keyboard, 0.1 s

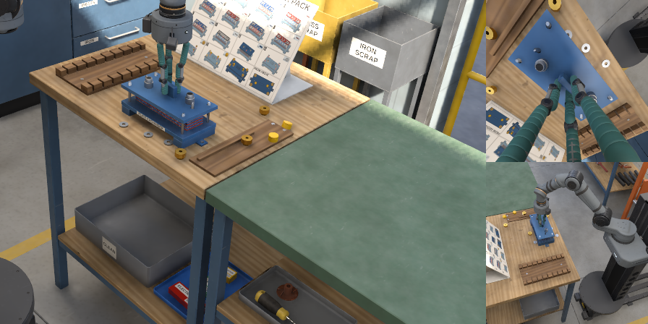R -103 847 1546, 2 100 -2, -68 0 -74, 23. Base. Camera 1812, 6 57 82, 100 -10 0

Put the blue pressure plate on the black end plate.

> f2 x23
